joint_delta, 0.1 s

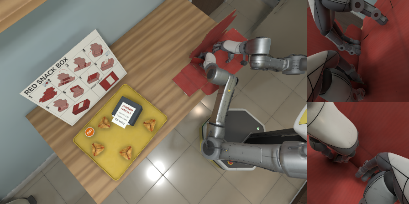R joints 18 12 -41 118 -4 -95 43, 540 -65 42, 2 1 -100, 100 8 2, 76, tips 11 7 135, 25 99 136, 6 100 136, -11 99 131. L joints 23 25 -47 112 16 -57 -8, 600 34 19, 45 4 -89, -41 90 -16, 0, tips 18 -47 131, 23 -61 134, 6 -61 134, -12 -58 131. Torso joints 776. Base. Camera 460 568 939, 18 -18 -97, -71 -71 0

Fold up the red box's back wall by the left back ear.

R494519549573523488493494t499500499i500500500m500498500r500500500 L498499496483501506496500t499494498i500506498m500502499r500502499 B500500500
